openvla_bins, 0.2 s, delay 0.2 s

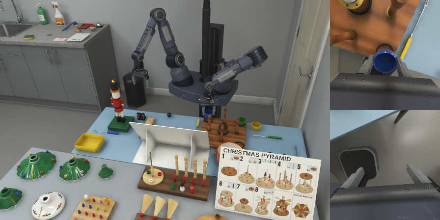R -176 -190 2045, 6 82 57, -86 -24 44, 110. L 285 20 1806, 6 81 58, -100 4 5, 55. Base. Camera 1902, -6 -82 -58

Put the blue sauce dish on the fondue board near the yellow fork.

128 128 128 128 128 128 255 128 128 127 128 128 128 104 128 128 128
